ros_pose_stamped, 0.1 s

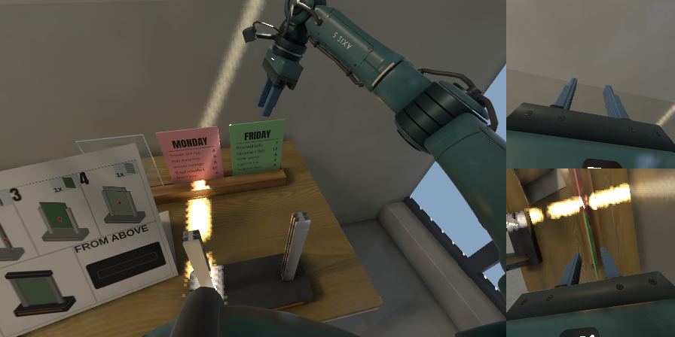R 599 -139 260, 1 34 -94, 100 1 2, 36. L 468 443 489, 94 2 35, 2 -100 0, 50. Base. Head -11 43. Camera 111 -16 517, 72 -14 -68, -19 -98 0
right_pose: {position: {x: 0.5991, y: -0.1391, z: 0.2599}, orientation: {x: -0.690, y: -0.702, z: -0.129, w: 0.117}}
right_gripper: {position: 0.0355}
left_pose: {position: {x: 0.4677, y: 0.4434, z: 0.4892}, orientation: {x: -0.571, y: -0.003, z: -0.821, w: 0.009}}
left_gripper: {position: 0.0497}
base: {forward: 0.0000, left: 0.0000, turn_left: 0.000}
head: {pan: -0.193, tilt: 0.743}

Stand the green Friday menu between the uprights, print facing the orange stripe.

right_pose: {position: {x: 0.5999, y: -0.1292, z: 0.2309}, orientation: {x: -0.690, y: -0.702, z: -0.129, w: 0.117}}
left_pose: {position: {x: 0.4676, y: 0.4433, z: 0.4893}, orientation: {x: -0.571, y: -0.003, z: -0.821, w: 0.009}}
base: {forward: -0.0002, left: -0.0001, turn_left: 0.000}
